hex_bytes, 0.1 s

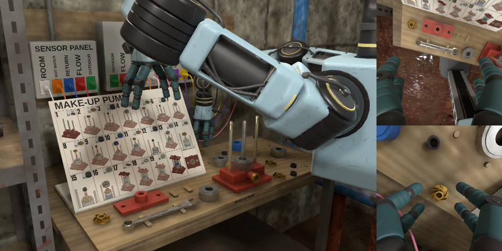R 57 398 1173, 0 100 0, -29 0 -96, 48, tips 18 -32 131, 19 32 131, -19 33 131, -19 -32 131. L -84 157 765, 0 100 0, 65 0 76, 112, tips 19 66 131, 19 -66 131, -19 -66 131, -19 66 131. Base. Camera 464, 0 28 96, 100 0 0

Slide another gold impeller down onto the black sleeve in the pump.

8057F784D800800800914800800800800800800800800800800800800800800800800800800000800800800800800800800800800800800800800800800
